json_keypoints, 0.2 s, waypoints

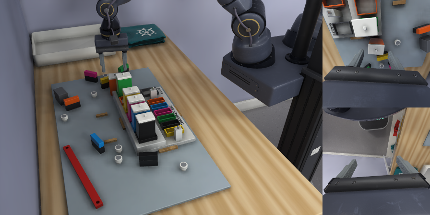R 307 26 382, 0 0 -100, 0 100 0, 110. L 266 624 121, 0 0 -100, 33 94 0, 66. Base. Camera -651 952 644, 70 -40 -59, -50 -87 0
{"right": {"points": [307.6, 25.9, 501.6, 307.4, -39.4, 381.8, 307.4, 90.6, 381.5]}, "left": {"points": [265.5, 624.4, 240.7, 279.9, 664.8, 120.8, 251.4, 584.1, 120.7]}, "base": [0.0, 0.0, 0.000]}

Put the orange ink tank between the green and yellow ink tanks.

{"right": {"points": [307.6, 25.5, 501.6, 307.5, -39.6, 381.7, 307.5, 90.4, 381.6]}, "left": {"points": [265.5, 624.1, 220.7, 279.7, 664.9, 100.9, 251.6, 584.1, 100.6]}, "base": [0.0, 0.4, -0.001]}
